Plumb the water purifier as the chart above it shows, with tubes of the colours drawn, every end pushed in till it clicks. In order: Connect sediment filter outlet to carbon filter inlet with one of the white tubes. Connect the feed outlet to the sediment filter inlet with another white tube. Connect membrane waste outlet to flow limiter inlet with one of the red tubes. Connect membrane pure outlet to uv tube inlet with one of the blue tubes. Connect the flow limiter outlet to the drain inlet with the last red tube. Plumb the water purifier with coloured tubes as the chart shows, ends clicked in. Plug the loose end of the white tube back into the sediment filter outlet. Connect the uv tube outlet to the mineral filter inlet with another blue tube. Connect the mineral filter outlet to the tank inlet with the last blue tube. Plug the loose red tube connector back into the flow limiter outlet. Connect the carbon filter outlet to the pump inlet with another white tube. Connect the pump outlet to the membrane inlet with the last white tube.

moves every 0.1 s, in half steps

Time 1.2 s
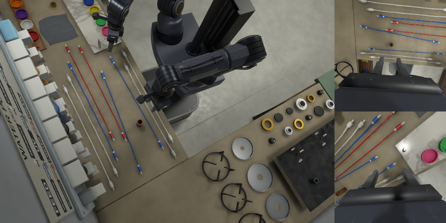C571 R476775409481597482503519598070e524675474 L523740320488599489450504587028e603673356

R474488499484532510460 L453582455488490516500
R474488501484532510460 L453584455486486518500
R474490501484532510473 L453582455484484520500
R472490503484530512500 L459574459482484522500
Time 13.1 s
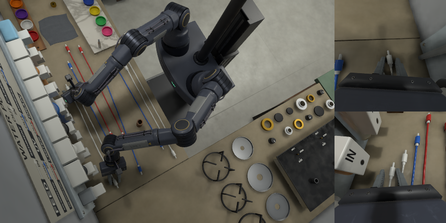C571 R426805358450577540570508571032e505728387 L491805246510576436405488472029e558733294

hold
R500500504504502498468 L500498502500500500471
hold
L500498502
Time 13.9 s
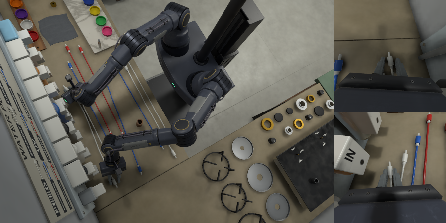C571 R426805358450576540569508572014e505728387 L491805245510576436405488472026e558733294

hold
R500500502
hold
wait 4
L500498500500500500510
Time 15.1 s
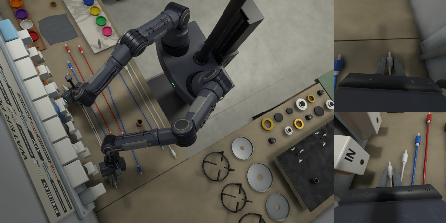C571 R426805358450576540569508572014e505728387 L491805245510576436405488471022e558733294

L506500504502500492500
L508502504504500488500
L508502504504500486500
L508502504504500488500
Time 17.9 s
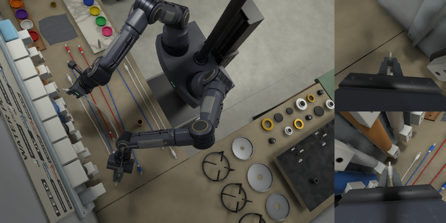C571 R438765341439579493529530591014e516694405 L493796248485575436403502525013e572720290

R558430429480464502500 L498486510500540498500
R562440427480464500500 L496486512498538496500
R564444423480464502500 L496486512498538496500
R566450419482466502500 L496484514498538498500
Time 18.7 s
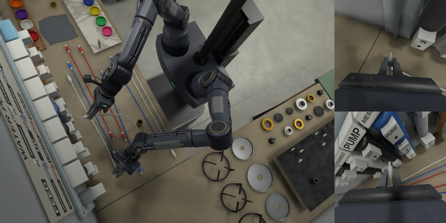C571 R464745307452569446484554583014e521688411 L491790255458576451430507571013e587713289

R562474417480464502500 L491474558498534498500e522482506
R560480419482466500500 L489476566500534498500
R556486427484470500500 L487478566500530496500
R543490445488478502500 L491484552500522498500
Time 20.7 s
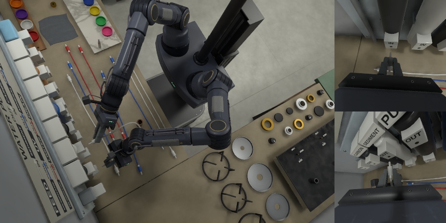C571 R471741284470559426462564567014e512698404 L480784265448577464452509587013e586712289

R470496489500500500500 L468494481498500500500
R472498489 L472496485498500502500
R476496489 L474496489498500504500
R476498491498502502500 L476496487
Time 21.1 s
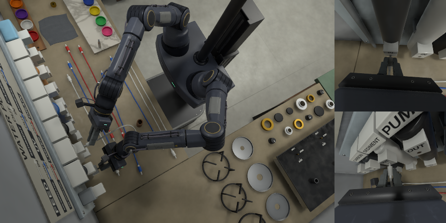C571 R467741282470560426463564567014e510703400 L475784262447576463452508587013e581717288

R470498489496504504500 L474496485496500504500
R468498487496506506500 L472496485496500506500
R468496487 L472496483
R466496487 L474496485496500508500
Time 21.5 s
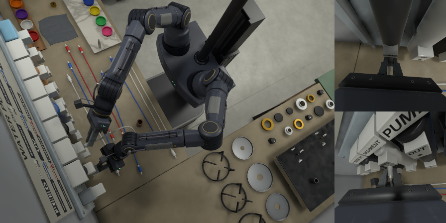C571 R466741281469560427463563568014e510707397 L474784261447576463452509587013e579719288

hold
hold
hold
hold
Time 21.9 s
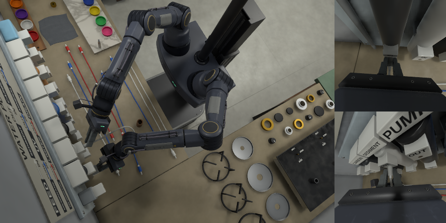C571 R465741280469560427463563568014e509708396 L474784261447576463452509587013e579719288

hold
hold
R480498494494502504500 L480496488496500504500
R488498498496502502500 L490496494498500502500
R496498504498500500500 L498496498
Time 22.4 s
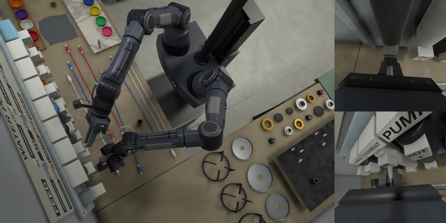C571 R465741280469560426463564567014e509707397 L474784261447577463452509587013e579718288

R504498506 L504498504500500500500
R504498508500500500500 L504498504
L504498504
hold
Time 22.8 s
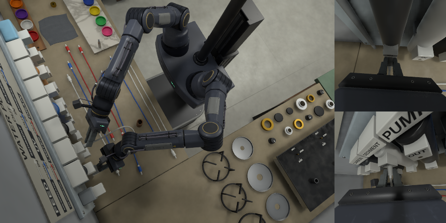C571 R465741280470560426462564567014e509705399 L474784261447577463452509587013e580717288

hold
R504498508500500500512 L504498504500500498512
R504498508
hold
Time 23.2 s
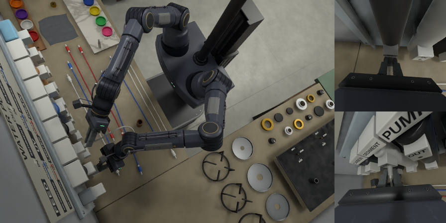C571 R465741281470559425462564566014e509705399 L474784261447577463452509587013e580717289

L506498504500500500500
hold
hold
hold
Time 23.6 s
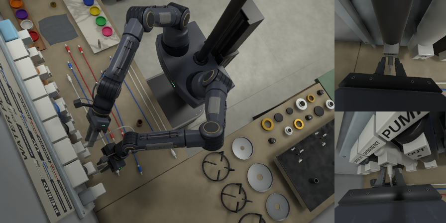C571 R466741281470560426462564567026e509704399 L475784261447577463452509587025e581717289

hold
hold
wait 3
R500496504
hold
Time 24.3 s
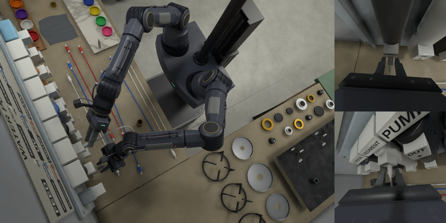C571 R465741281470560426462564567026e509704399 L474784261447577463452509587025e580717289

hold
hold
R500488514500502500500 L508484506500498500500e506500498
R499478530502504500500 L516468506500496500500
R491466552506512498500 L534450503500488500500
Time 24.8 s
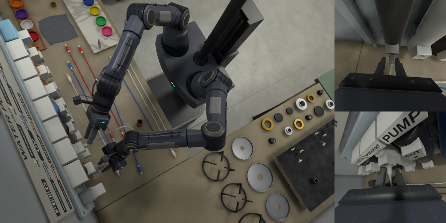C571 R465738285468560427464563568026e510702401 L476780261448577462450509586025e582715289

R482464568510518498503e509466532 L548440499500480502504
R472466579514526498500e513466530 L562440493500472502500
R466478583518532498500 L566446493500466502500
R462488585520536496500 L568452496500462502500
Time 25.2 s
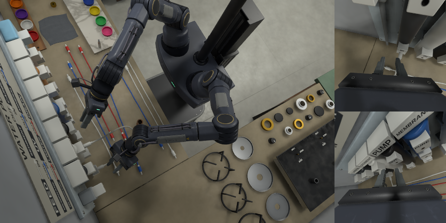C571 R459733300457568441480556580028e513695408 L489769260456576452433507574029e589705293

R460496585520536496500 L564458505500462502500
R458504585520534498500 L562464513500464502500
R458514589520536498500 L564468521502462502500
R458524589520536498500 L565474531502462502500e521470528
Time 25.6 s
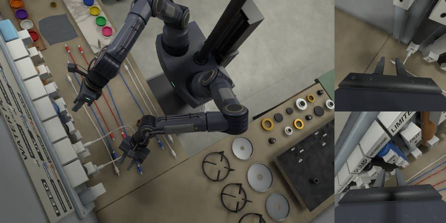C571 R450734318446576464503545589029e516691409 L502762262469576443415505553029e595695300

R460534587520534498500 L563478539500464502500e517474526
R460548585520534498500 L563486545500464502500
R462556585520536496500 L561492551500462502500
R466564583518536496500 L559500557500464502500
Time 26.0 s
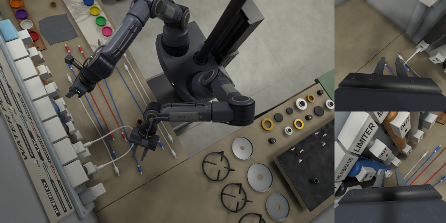C571 R442745334442581488526532591029e516692409 L515760272483575436405504530029e598689306

R466570581518536498500 L555506561502464502500
R468574579520534498500 L553512563502464502500
R472578575520534498500 L547520565502464500500
R474582573520534498500 L541528565500464500500
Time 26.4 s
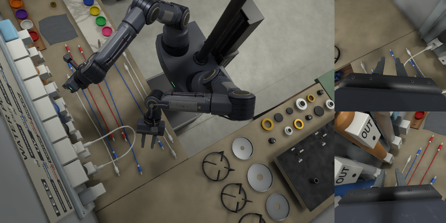C571 R435760349444582513548519585029e513696405 L525763284499576435400502505029e597687310

R474586573520536496500 L540536569500464502500e462512491
R474588571520536496500e463558471 L534544569500462502500
R476586569518534498500 L525550565502462502500
R479584566518532498500 L517558566502464502500
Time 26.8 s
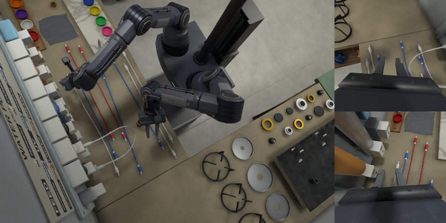C571 R430779364452580537568507573029e507706399 L531773297514576437402501479029e588690308

R481574562516530498500 L513560562500468502500
R485558550512524498500 L507550548500474502500
R489536534508516500500 L503534532500482502500
R496516518504508500500 L502516516
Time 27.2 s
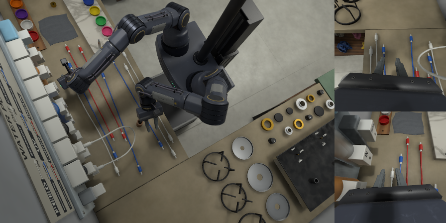C571 R426789372460577550579500562029e502717396 L532782306523576440407500463029e576695307

hold
hold
hold
hold
L500498502500498500500
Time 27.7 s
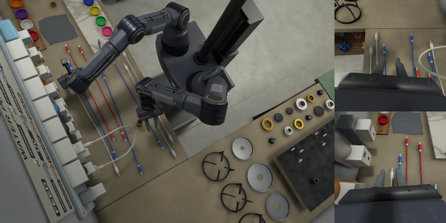C571 R427790373461577551579500561029e502718396 L532782306523576440407500463029e575695307

hold
R502498500
L502500502
hold
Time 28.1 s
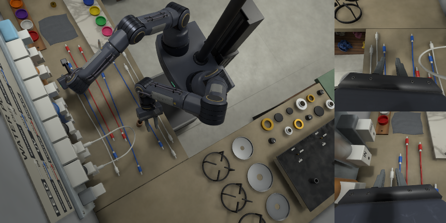C571 R427790372461577551579500561029e502718396 L532782306524576440407500463029e575696307

hold
hold
R502510502
R502522502
R502538504
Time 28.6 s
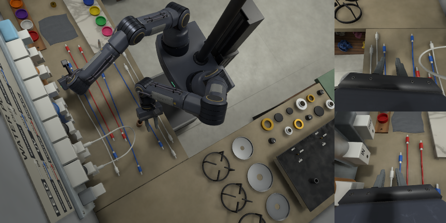C571 R427793372461577551579500561029e501719395 L532782306524576440407500463029e575696307

R502546504
R504552504500502500500
R504548502
R502538502
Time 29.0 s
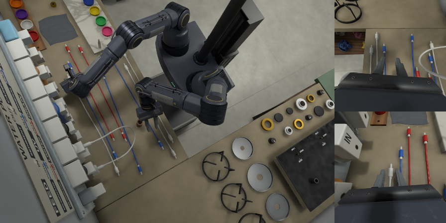C571 R427803373461577551580500561029e500724393 L532782306524576440407500463029e575696307

R502526502
R502516502 L502498502
R500508502
hold
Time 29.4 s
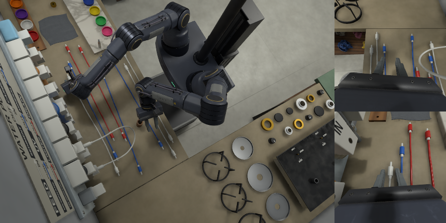C571 R427806372461577551580500561029e500726392 L532782306524576440407500463029e575696307

hold
R500500504500500500471
hold
hold
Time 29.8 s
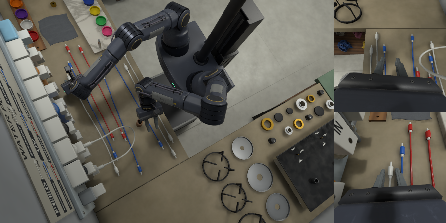C571 R427806373461577551579500561027e500726393 L532782306524576440407500463029e575696307

hold
R502500502
hold
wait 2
R500494504 L498500504
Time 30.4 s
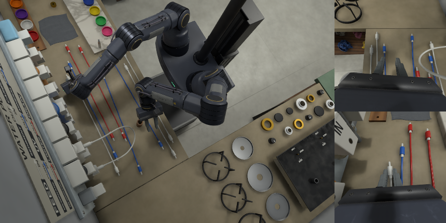C571 R427806373461576551580500561014e500726392 L532782306524576440407500463029e575696307

R498486510500502500500 L490500508
R489474524500504500500 L472504519
R479470542500506500500 L451508529e448530503
R465474563500508500500 L427512536
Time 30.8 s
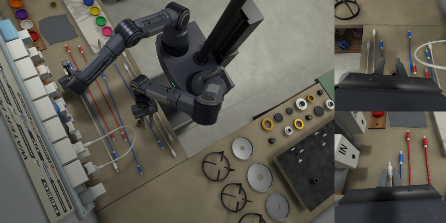C571 R424801378463576552581500558014e499724395 L525784310524576440407500463029e569698308

R458484579500510500500 L407514534500502500500
R452492587500512500500 L398510514
R454496587500510500500 L396508494e432550520
R458498577500508500500 L399508470e442552513
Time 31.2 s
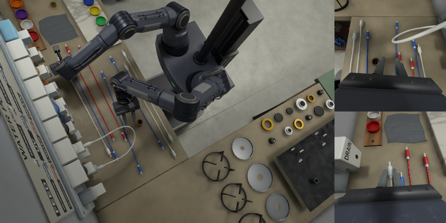C571 R414800396467577555585500552014e493722403 L504786312524576440407500463029e554708312

R467498565500508502500 L401512454e446554513
R479498540 L407510442e452552515
R488496522 L411510434e454556515
R498498508500500500500 L418508430
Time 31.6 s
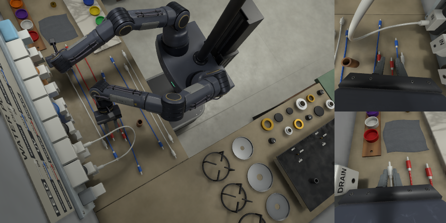C571 R409800403468576556587500550014e490723407 L484789300524577440407501463029e544719315

L428506432
L447504447
L463502463
L484498480
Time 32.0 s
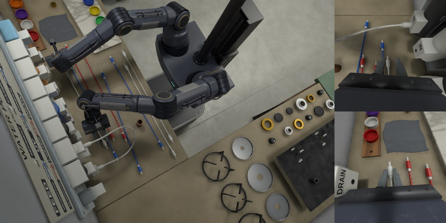C571 R410800403468576556587500549014e490723407 L474790291524576440407501463029e537727319

hold
hold
hold
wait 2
L502512502
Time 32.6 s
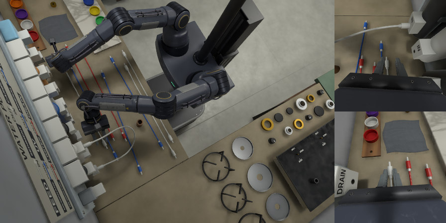C571 R410800403468576556587500549014e490723407 L474790290524576440407500463029e537728320

L504526502500498500500
L506546504
L508556504500498500500
L506554504500498500500
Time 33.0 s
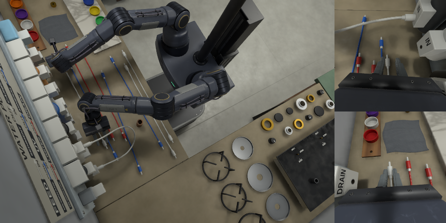C571 R410800403468576556587500549014e490723407 L474798290525576440407500462029e536731319

L500542500e490536498
L496528498
L494516496
L496510496
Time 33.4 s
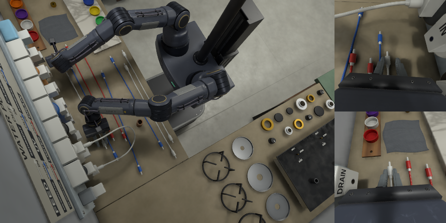C571 R410800403468576556587500549014e490723407 L474805290525576440408500462029e534737319

L500508500
L502504500
hold
L502498500500500500470
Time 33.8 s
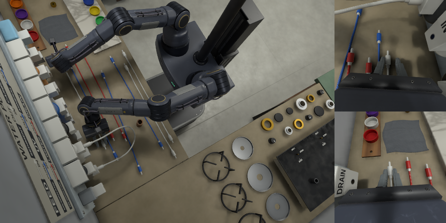C571 R410800403468576556587500549014e490723407 L473806290525576440408500462029e534738320

hold
hold
hold
hold
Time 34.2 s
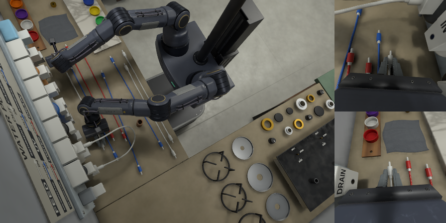C571 R410800403468576556587500549014e490723407 L473806290525576440408500462013e534738320

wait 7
L504500500
hold
hold
R502496500 L504496500
R502490502 L504486504500502500500
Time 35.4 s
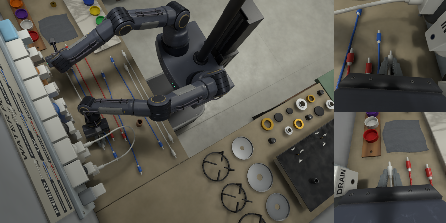C571 R410800403468576556587500549014e490723407 L473806290525576440408500462012e534737320

R504482502498496500500 L506470510500504502500
R506460504496490500500 L513448524500512502500
R510436504494484502500e519438532 L521430536502520502500
R514416502492478502500 L531420549502528504500
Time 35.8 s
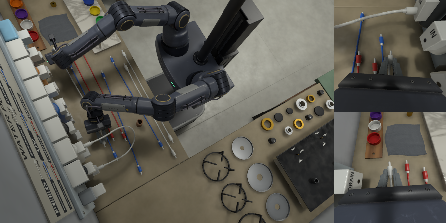C571 R410793404465578552584502555014e492715411 L475797294519577439405499469012e538727317

R520410498490472502500 L539420557502532504500
R524414489488470502500 L549422559502534504500e566416481
R530422479488470504500 L555424559502536504500e572422480
R533432471488470504500 L563426557502538504500e580424482
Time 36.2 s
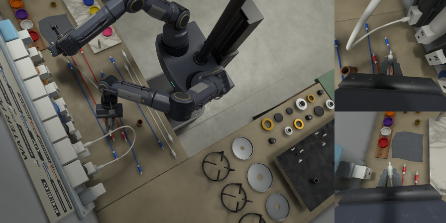C571 R414776402454580538571508570014e501698421 L484781305501578437400496493012e552709313

R537442461490470502500 L569430554502538504500
R543452453490472502500 L577434550502538504500
R547462447490472502500 L581438544502536504500
R551470439488472502500 L587438538504538504500
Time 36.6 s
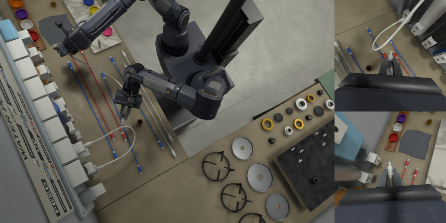C571 R423766392446581521555515582014e510688427 L499768315482578440402493520012e572694312

R553480435490472502500 L589442532504536504500e632440509
R554490427490472502500 L590444520502532502500
R560498419490472502500 L590442510502526502500
R562504413488474502500 L586444498502518502500
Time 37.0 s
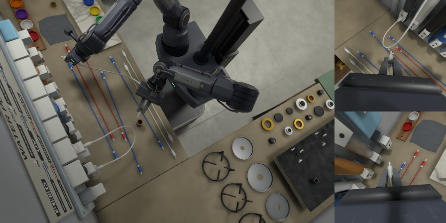C571 R434764377442581504537522590014e515684429 L517756320467578447410490542012e601681318

R562510409488474502500 L580446486502510500500
R558516411490474502500 L567452470500506500500
R554520415492476502500 L553456461500506500500
R548520419492476502500e501508476 L537464451500510502500
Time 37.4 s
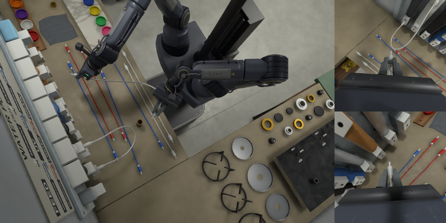C571 R445767359441580489520528594014e518684424 L531747315463578450412489547012e626674343

R546520419490476502500e499510474 L525466441500514502500
R544520421490478502500e501510472 L511472434500520502500
R546520417490476502500e503512464 L498474426500522502500
R546522413490476504500e503516460 L484480416500524504500
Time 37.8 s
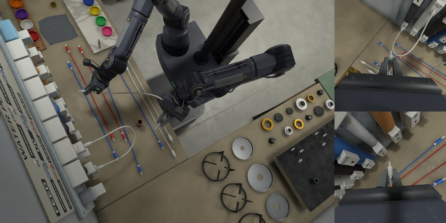C571 R455771342443578474504535594014e518686418 L534741301456578455419487557012e631674351

R544522409490474504500 L472484411500526504500
R546522405490472502500 L458488407500526502500
R544520405490472502500 L450490407500524502500
R546520403488470502500 L440496407498524502500
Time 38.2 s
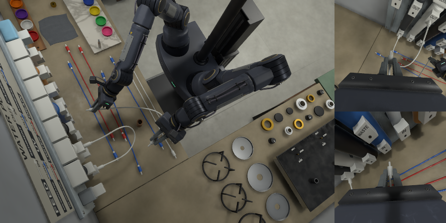C571 R464776322448574458486541590014e518690409 L525738282447578465431485571012e624675339

R544520405488470502500 L436500411498524504500
R544518407488472502500 L430504416500522504500
R542518407490476504500 L428506420500520504500
R540516409490478504500 L428508428500518502500
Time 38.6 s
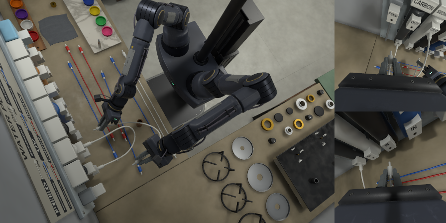C571 R473781302456570443468547582014e518697399 L511739264441576474443483580012e610679322

R538516415492480502500 L431508436500516502500
R531512435494484500500 L445508451498512502500
R519506460496490500500 L463504469498508502500
R512500482496494500500 L484498488
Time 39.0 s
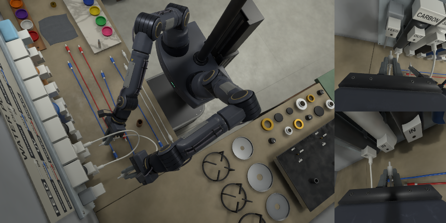C571 R479784288462567436459550576014e517705392 L500742252438576479451483585013e600687310

hold
hold
hold
L500498502
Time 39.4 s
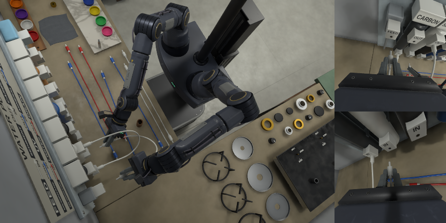C571 R479784287463566435458550575014e517706392 L499741252438576479451483586013e599687309

hold
hold
hold
hold
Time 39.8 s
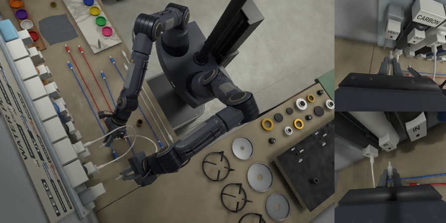C571 R479784287463567435458550576014e517706392 L499741252438576479451483586013e599687309

hold
R502498504500500502500 L500498506
hold
hold
